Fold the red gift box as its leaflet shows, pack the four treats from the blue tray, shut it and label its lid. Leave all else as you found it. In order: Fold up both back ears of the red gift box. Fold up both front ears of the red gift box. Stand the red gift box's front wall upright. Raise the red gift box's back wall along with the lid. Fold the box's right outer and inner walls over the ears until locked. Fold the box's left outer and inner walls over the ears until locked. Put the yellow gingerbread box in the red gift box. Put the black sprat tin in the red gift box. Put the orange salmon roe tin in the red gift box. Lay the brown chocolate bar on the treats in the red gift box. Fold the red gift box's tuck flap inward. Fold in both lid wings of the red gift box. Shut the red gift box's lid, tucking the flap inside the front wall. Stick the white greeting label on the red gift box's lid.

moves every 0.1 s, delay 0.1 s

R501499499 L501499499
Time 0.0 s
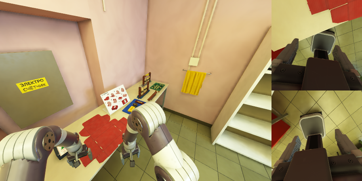C529 R493674331500600499593500538094e511554307 L413676329500600500593500538094e429563289 E478529

E509510
E530535
E556566
E575588
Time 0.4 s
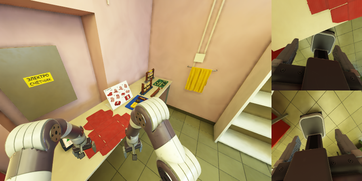C533 R499673332500600499595500532094e516552307 L419675334500600500595500532094e432562294 E482533

E577590
E559569
hold
hold
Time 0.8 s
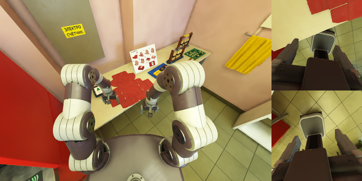C552 R528667332500600499600500504094e537547303 L452669357500600500600500504094e453556315 E498552

hold
hold
hold
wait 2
B502498502
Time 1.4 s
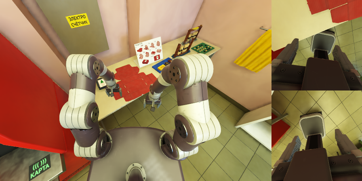C554 R531666332500600499600500501094e539546302 L456668359500600500600500501094e455555317 E500554

B506492508
B513484516
B521476524
B527469531
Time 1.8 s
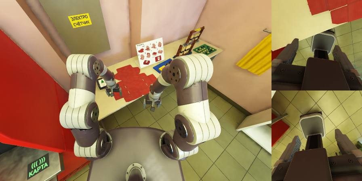C554 R532666333501600500600499501094e540546302 L457668360500600500600500501094e456556318 E500554

B532463537
B537458542
B542453548
B545450551
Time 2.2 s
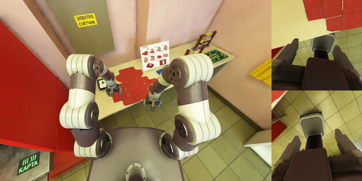C554 R531666332500600499600500501094e538546300 L456668360500600500600500501094e454555316 E500554

B547448553
B547448553
R500500500 B546449553
B546449552
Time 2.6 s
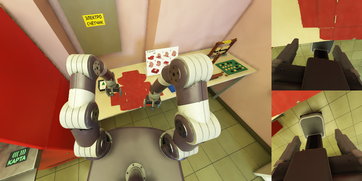C554 R531666332500600499600500501094e536546299 L456668359500600500600500501094e453555315 E500554

B543452549
B539456545
B534462539
B529467533
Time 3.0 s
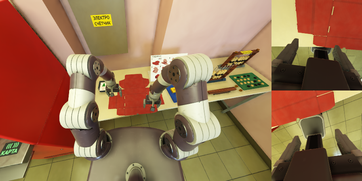C554 R531667332500600499600500501094e536546299 L455668359500600500600500501094e453555315 E500554

B522474526
B515481518
B509489510
L498499498
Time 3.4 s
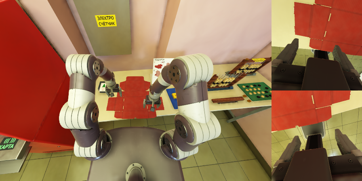C554 R531667331500600499600500501094e538546301 L455668358500600500600500501094e454555315 E500554

hold
hold
hold
hold
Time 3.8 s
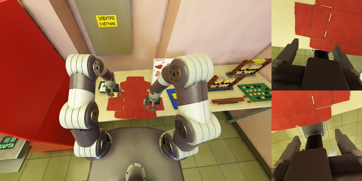C554 R531666332500600499600500501094e539546303 L456668359500600500600500501094e456555317 E500554

hold
hold
hold
R504504508500500500460 L497506507500500500460
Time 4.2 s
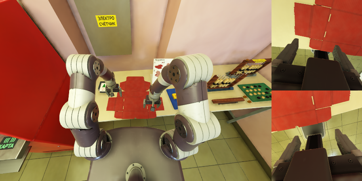C554 R531666332500600499600500501094e539546302 L456668359500600500600500501094e455555317 E500554

R509510520500500500460 L494513516500500500460
R514516533500500500460 L492522526500500500460
R517519540501500500460 L490527533
R519521543501500500460 L488530536
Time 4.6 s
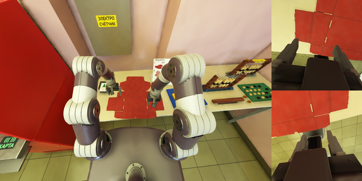C554 R535671342500600499600500501039e540551310 L453675367500600499600500501094e454561323 E500554

R520521544501500500476 L487530537501500500460
R520521544 L487530536501500500460
R520521545 L487531536502500500460
R519522545 L489533531502500500485
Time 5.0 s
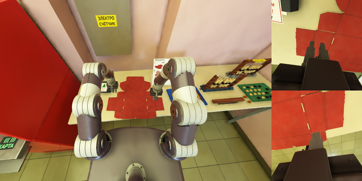C554 R543681360499600499600501501000e545562323 L448688383500600499600500501001e451578334 E500554

R520522545 L491533524
R520521545502500499500 L495528514
R519521544 L498521505
R517525539 L500511500
